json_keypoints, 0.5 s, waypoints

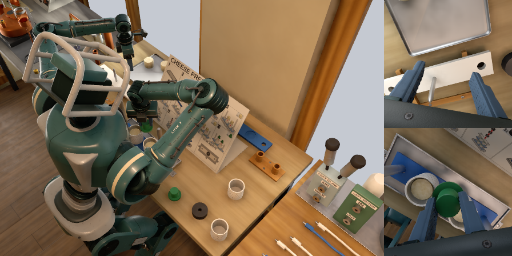R 268 38 145, 12 11 -99, 71 -70 1, 31. L 444 364 134, -1 0 -100, -50 -87 1, 63. Base. Camera -215 -710 1213, 43 44 -78, 71 -70 0
{"right": {"points": [253.8, 25.2, 263.8, 249.8, 56.0, 145.2, 285.9, 20.7, 145.6]}, "left": {"points": [445.4, 364.5, 253.8, 423.5, 328.1, 134.1, 465.3, 400.4, 133.5]}, "base": [0.0, 0.0, 0.000]}

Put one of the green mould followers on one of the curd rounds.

{"right": {"points": [229.7, 66.8, 249.3, 235.6, 88.5, 131.0, 250.4, 74.9, 130.9]}, "base": [-0.1, -0.2, 0.000]}
